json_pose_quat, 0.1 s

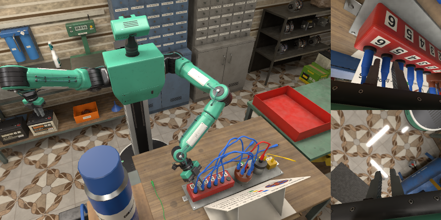R -37 -618 239, 0 0 -100, 50 87 0, 17. L 702 137 85, 61 35 -71, -50 87 0, 24. Base. Camera 1214 -219 1128, -72 25 -65, 35 93 -3
{"right": {"position": [-0.037, -0.618, 0.239], "rotation": [0.002, 0.259, 0.966, 0.002], "gripper": 0.017}, "left": {"position": [0.702, 0.137, 0.085], "rotation": [0.366, -0.238, 0.894, 0.099], "gripper": 0.024}, "base": [0.000, 0.000, 0.000]}

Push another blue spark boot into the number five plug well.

{"left": {"position": [0.702, 0.137, 0.086], "rotation": [0.364, -0.239, 0.895, 0.097], "gripper": 0.026}}
